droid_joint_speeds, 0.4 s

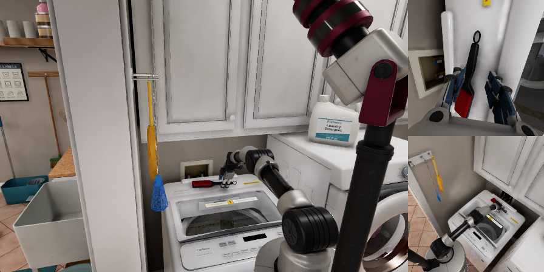R joints 67 74 43 6 31 -90, 358 -722 1067, 26 -46 -85, -25 82 -52, 55. Torso joints 256. Camera 217 625 1802, 19 -93 -30, -98 -20 1

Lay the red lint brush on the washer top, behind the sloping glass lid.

[-0.01, -0.44, 0.54, -0.01, -0.01, 0.00, 0.45, 0.000]
